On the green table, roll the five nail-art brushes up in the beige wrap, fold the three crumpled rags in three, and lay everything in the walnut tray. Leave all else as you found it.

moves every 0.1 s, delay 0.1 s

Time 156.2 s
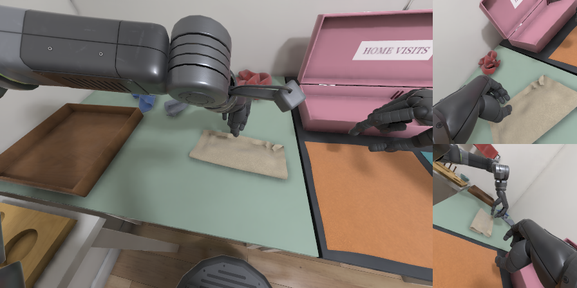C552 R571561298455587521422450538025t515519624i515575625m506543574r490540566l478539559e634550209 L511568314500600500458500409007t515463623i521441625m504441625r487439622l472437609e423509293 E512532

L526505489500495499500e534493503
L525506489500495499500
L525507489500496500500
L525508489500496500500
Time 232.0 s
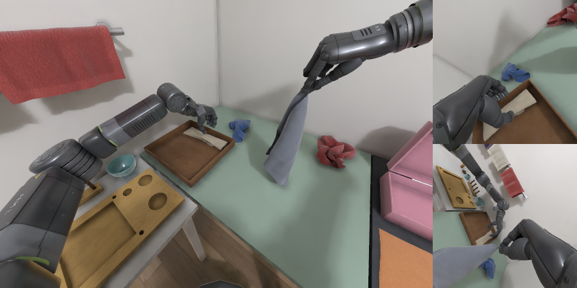C541 R553534339475589538405470509000t514541625i517551626m507545563r490543556l478542551e611551270 L488590379508599510435513425036t515479624i521428625m504428625r487427622l473426609e409563307 E512532

R500499496499486498500
R499499496500487498500
R500499496500488498500
R499499496500489498500
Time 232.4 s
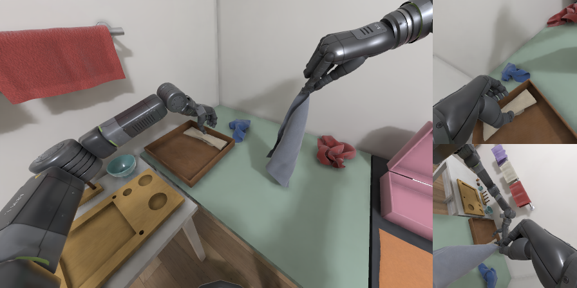C541 R553534337470590531405473489000t514541625i517551626m507545563r490543556l478542551e606548275 L488590379508599510435513425036t515479624i521428625m504428625r487427622l473426609e409563307 E512532

R500498497500490498500
R499499497500492498500
R500501498500495499500
R499505498
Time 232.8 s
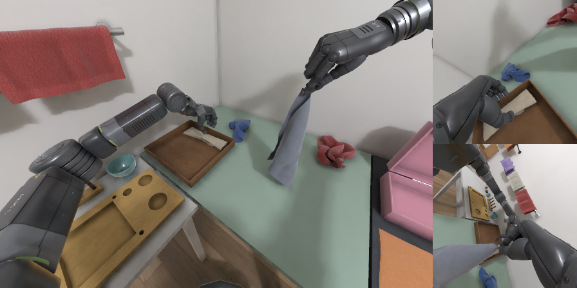C541 R553534336469591528406475478000t514541625i517551626m507545563r490543556l478542551e603547277 L488590379509599510435513425036t515479624i521428625m504428625r487427622l473426609e409563307 E512532

R500507499
R500507499
hold
hold
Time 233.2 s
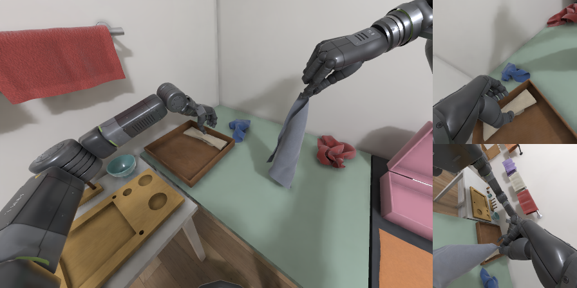C541 R553537336469591528406474478000t514541625i517551626m507545563r490543556l478542551e604549277 L488590379508599510435513425036t515479624i521428625m504428625r487427622l473426609e409563307 E512532

hold
hold
hold
hold
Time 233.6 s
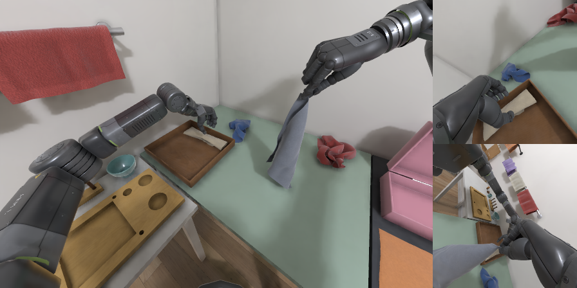C541 R553537336469591528406474478000t514541625i517551626m507545563r490543556l478542551e604549277 L488590379509599510435513425036t515479624i521428625m504428625r487427622l473426609e409563307 E512532

hold
R500499498
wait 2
R500499499 Lt500503501i499495501m500504498r500501500
Lt500513502i498484502m501517487r501513493l501506499
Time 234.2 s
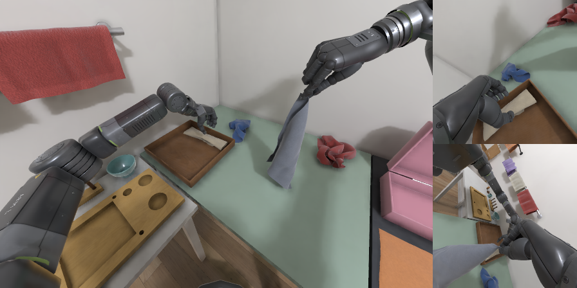C541 R553537336469591528406474478000t514541625i517551626m507545563r490543556l478542551e604549276 L488590379508599510435513425036t515479624i521428625m504428625r487427622l473426609e409563307 E512532

Lt500525501i495474501m501524471r502529475l505525490
Lt501528498i495474497m502523456r502531455l507534472
Lt500521496i496482496m501512467r502517458l504527457
Lt500511497m501503481r501504474l502511465
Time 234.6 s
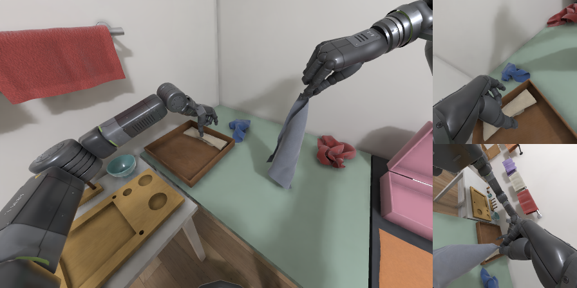C541 R553537336469591528406474478000t514541625i517551626m507545563r490543556l478542551e604549277 L488590379508599510435513425062t515505625i516400625m505456587r490460586l478457590e409563307 E512532

Lm501500493r500500491l500501480
hold
Lm500500498r500500498l500499497
Lr500500498l500500498
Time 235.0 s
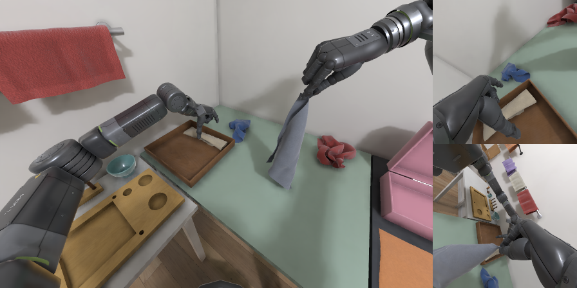C541 R553537336469591528406474478000t514541625i517551626m507545563r490543556l478542551e604549277 L488590379508599510435513425072t515513623i515394623m506457574r490461569l478461560e409563307 E512532

Lr500500498l500500499
Lr500500498
L500498498t500493502i500506502r500499498
L505495491497498497500t500487502i500514502
L511490482494495493500t500484501i500517501
L516488476491492491500t500488500i500513500
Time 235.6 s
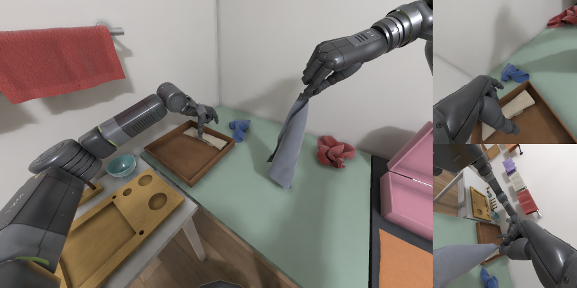C541 R553537336469591528406474478000t514541625i517551626m507545563r490543556l478542551e604549276 L490588376512599507438513422054t515501625i515408626m506457574r490460566l478461560e409563307 E512532

L518488475490492490500t500490500i500510500
L520489476490492490500t500489500i500512500
L520490476491492490500t500486500i500512500
L522491476491492491500t500489500i500512500
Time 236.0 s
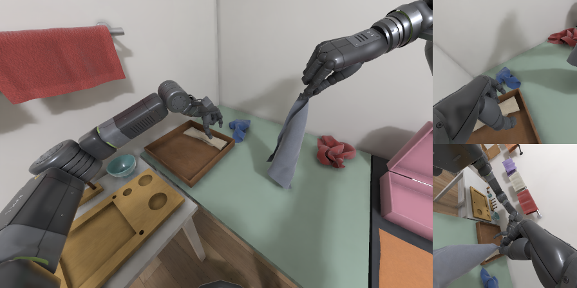C541 R553537336469591528406474478000t514541625i517551626m507545563r490543556l478542551e604549277 L497585368524597497448510415036t515489625i515420625m506457574r490460566l478461560e409564307 E512532

L522492477490492490500t500491500i500511500
L523493477490492490500t500491500i500505500
L523494478490492490500t500495500i499502500
L524495478491492490500t501492498i501510498m500500499r500500499l501500499e508503503
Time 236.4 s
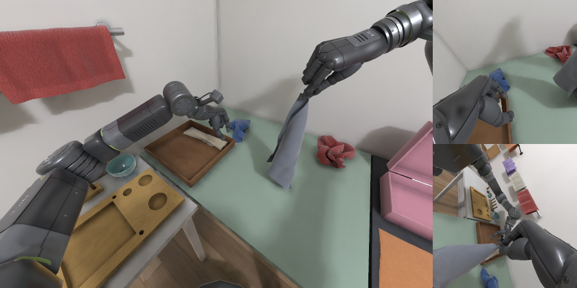C541 R553537336469591528406474478000t514541625i517551626m507545563r490543556l478542551e604549277 L506582358537592489459505409018t515477625i515431625m506457574r490460566l478461560e411565308 E512532

L525496479491492490500t500499500i500501500m500499500e508503503
L525498479491492490500t500494499i500506499m500499500
L525500479490492490500t501481494i502517494m500500498r500500498l500499498
L526501480490492490500t500501500i500499500m500500501r500500501l500500501
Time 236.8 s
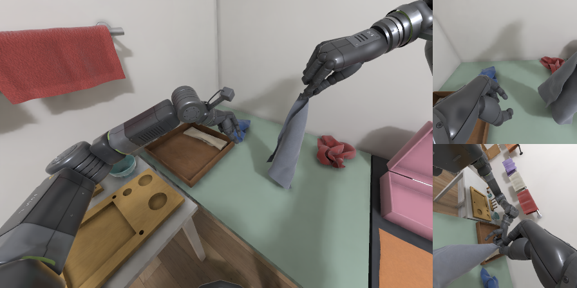C541 R553537336469591528406474478000t514541625i517551626m507545563r490543556l478542551e604549277 L517581350551584482469498405010t515471624i515436625m506456574r490460566l479461559e414567309 E512532

L526502481490492490500t500505502i499493502r500500501l500500501
L527505482491493490500
L527507483491493491500
L527511484493495493500t500501500
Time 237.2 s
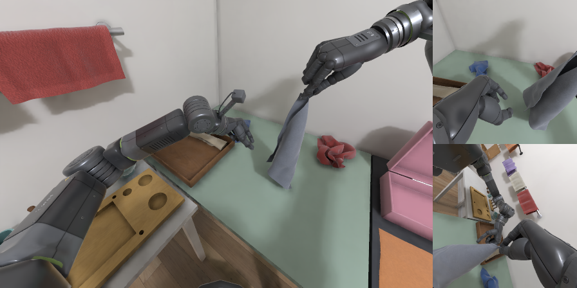C541 R553537336469591528406474478000t514541625i517551626m507545563r490543556l478542551e604549277 L527582343564574478478489403012t515472625i515434626m506456575r490460566l479461559e419572310 E512532

L526513486497497497500
L517510491
L508504496
hold
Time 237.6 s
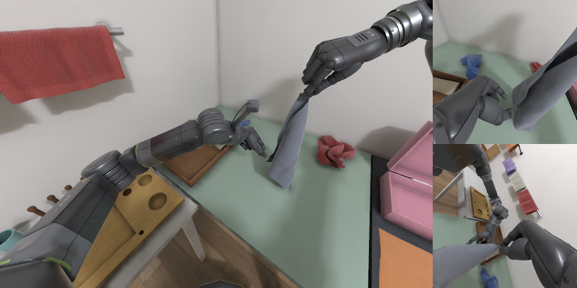C541 R553537336469591528406474478000t514541625i517551626m507545563r490543556l478542551e604549277 L536586339567570477482486403013t515473624i515434626m506456575r490460566l479461560e426577311 E512532

L499499499
hold
hold
L499499499
L498499499
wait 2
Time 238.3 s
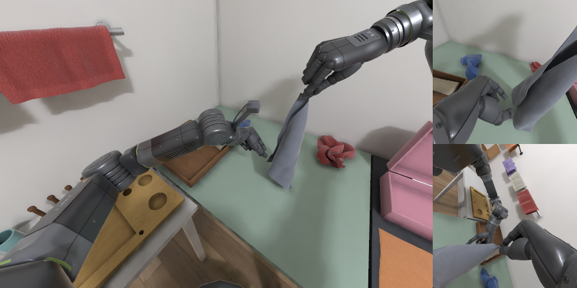C541 R553537336469591528406474478000t514541625i517551626m507545563r490543556l478542551e604549277 L536587339567570477482486403013t515473624i515434626m506456575r490460566l479461560e426577311 E512532

hold
L504503498
L508508497
L511511496
L511510497e508504500
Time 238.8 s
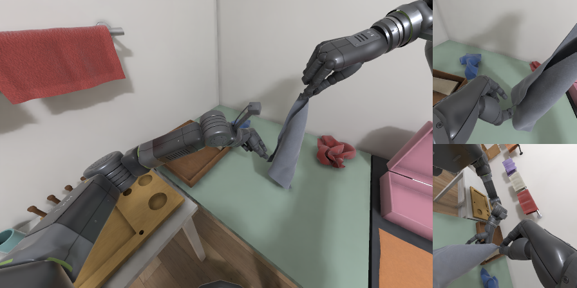C541 R553537336469591528406474478000t514541625i517551626m507545563r490543556l478542551e604549277 L538589338567570477482486403013t515473624i515434626m506456575r490460566l479461560e428578311 E512532

L511510497e508503501
L510510497
L506506498
L503502498
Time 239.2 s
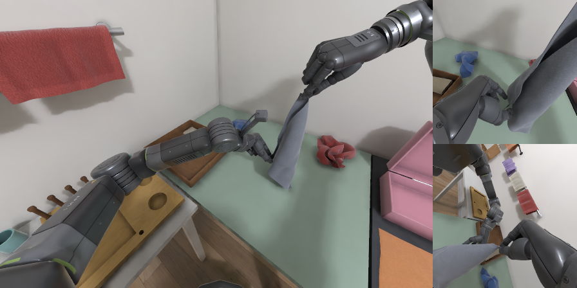C541 R553537336469591528406474478000t514541625i517551626m507545563r490543556l478542551e604549277 L542593338567570477482486403013t515473624i515434626m506456575r490460566l479461560e430579311 E512532

hold
hold
hold
hold
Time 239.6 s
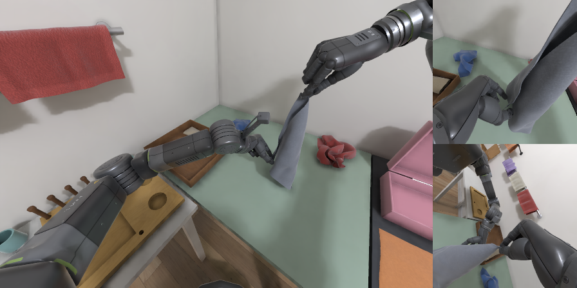C541 R553537336469591528406474478000t514541625i517551626m507545563r490543556l478542551e604549277 L543593337567570477482486403013t515473624i515434626m506456575r490460566l479461560e431580311 E512532

hold
hold
Lt500494500i501506500
hold
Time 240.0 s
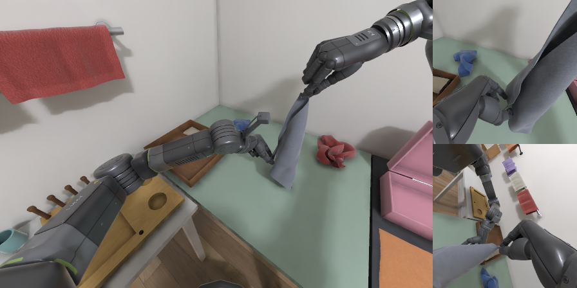C541 R553537336469591528406474478000t514541625i517551626m507545563r490543556l478542551e604549277 L543593337567570477482486403011t515472624i515435626m506456575r490460566l479461560e431580311 E512532

Li501506500
Lt500495500i500506500
Lt500496500i500506500
Lt499496500i500506500
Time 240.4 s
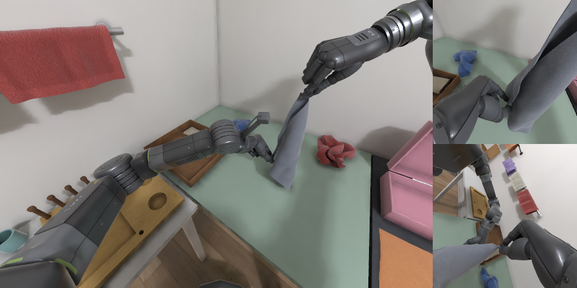C541 R553537336469591528406474478000t514541625i517551626m507545563r490543556l478542551e604549277 L543593337567570477482486403002t515466625i516442626m506456575r490460566l479461560e431580311 E512532

Lt500495500i501506500
Lt500495500i501506499
Lt500495500i501507498
Lt500493499
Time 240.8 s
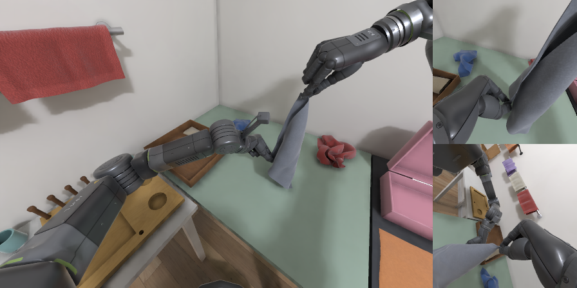C541 R553537336469591528406474478000t514541625i517551626m507545563r490543556l478542551e604549277 L543593337567570477482486403000t515462625i517447626m506456575r490460566l479461560e431580311 E512532

Lm500500499
Lt501485494i502513495m500500497r500500498l500500498
Lt502477491i504521491r500500497
Lt503474489i505524489m500500497l501500497
Lt503472489m500500497r500500497
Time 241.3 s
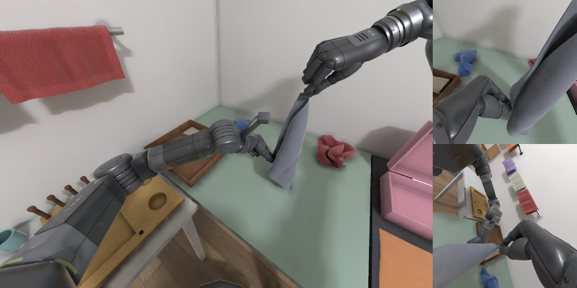C541 R553537336469591528406474478000t514541625i517551626m507545563r490543556l478542551e604549277 L543593337567570477482486403000t515463625i517449625m506456572r490460565l479461558e431580311 E512532

Lm500500497r500500497l501499497
Lm500500497r500500497
Lm500500497r500500497l500500498
Lm500500497r500500497l500500498
Lm500500497l500500498
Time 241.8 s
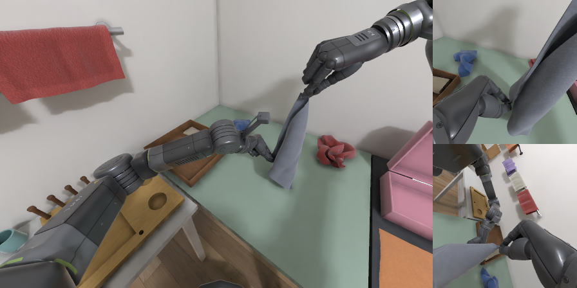C541 R553537336469591528406474478000t514541625i517551626m507545563r490543556l478542551e604549277 L543593337567570477482486403000t515461625i516448626m506456567r490460560l479460554e431580311 E512532

Lm500500497r500499498l500499498
L498499499m500500497
R500500496500501500500 L495498498501501501500m500499498r500499499l500499499
R502501493 L492498496503502502500r499499499l500499499
R504502490500502501500 L489497494504503503500
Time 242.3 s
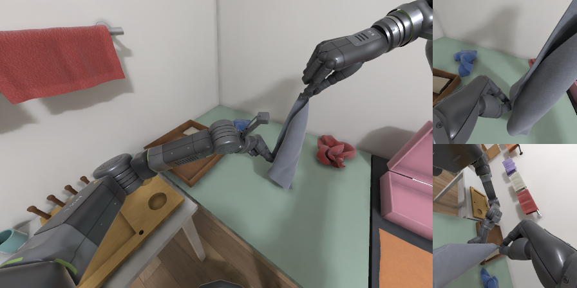C541 R553537336469591528406474479000t514541625i517551626m507545563r490543556l478542551e605550276 L542593337567571477481487403000t515461625i516448626m506455563r490459557l478459552e430579311 E512532

R505503489499503501500 L487497493505503503500r500499499l500499499
R505503488499503501500 L485495494506504504500r500499499
R505503487499503500500 L484494493507505505500r500498499
R506504485499504501500 L482492492507505506500
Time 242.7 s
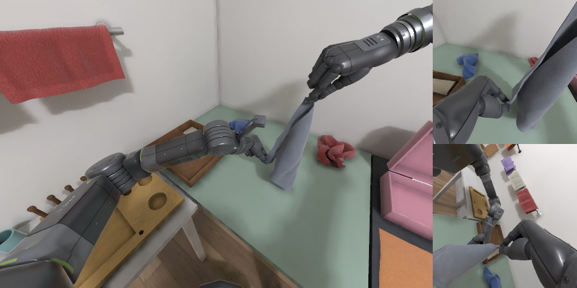C541 R555539332469591528405473482000t514541625i517551626m507545563r490543556l478542551e608552273 L538593335563575479478492403000t515461625i516448626m506455563r490458556l478458551e426578310 E512532

R507505484499504501500e516508484 L482491490507505506500
R508506483499504501500 L482489490508506506500
R508505482499504501500 L482487489509507506500
R508505481499505501500 L482484489509507507500
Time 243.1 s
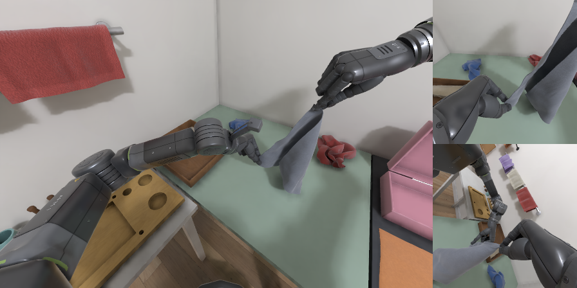C541 R558541326469591529405472488000t514541625i517551626m507545563r490543556l478542551e616556266 L530589332554583484470501405000t515461625i516448626m506455563r490457556l478458551e419573310 E512532

R509506481499505501500 L483483488509506507500
R509506481498505501500 L484480487510507507500
R509506480498506501500 L485479486510507507500e491479500
R509506480499506501500 L487477486510507507500
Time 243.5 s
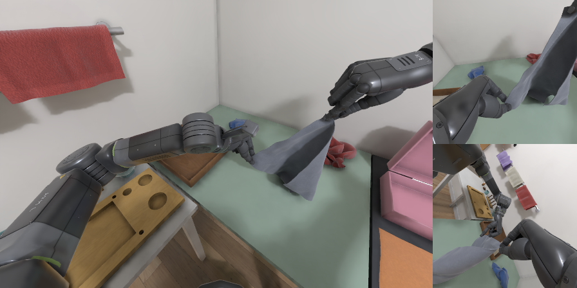C541 R562543320470591530405470494000t514541625i517551626m507545563r490543556l478542551e620559260 L524584328546588489462509408000t515461625i517448626m506455563r490457556l478458551e416568310 E512532

R509506480499505501500 L488476486509507508500
R509507480499505501500 L490475486509507508500
R509506481498505501500 L492474486509507507500
R509505481499505501500 L495474485509506507500
